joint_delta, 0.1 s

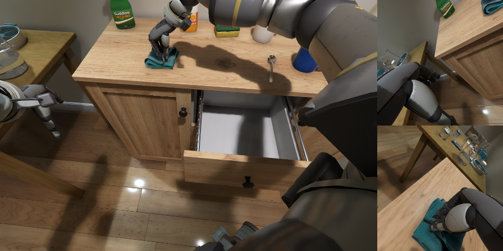R joints 103 59 -68 84 94 -61 -28, 749 -300 841, -4 -4 -100, 68 73 -6, 0, tips 13 32 106, 17 46 106, 3 43 107, -11 39 102, -24 40 92. L joints 86 29 -51 118 35 -92 44, 677 40 870, 4 -1 -100, -95 30 -4, 81, tips 13 10 103, 18 -89 104, 3 -89 105, -11 -90 102, -24 -88 86. Torso joints 113. Camera 305 -45 1185, 43 -35 -83, -63 -77 0

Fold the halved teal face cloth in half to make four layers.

R498504501500502501496500t502522492i500487495m501491496r500500500l500500500
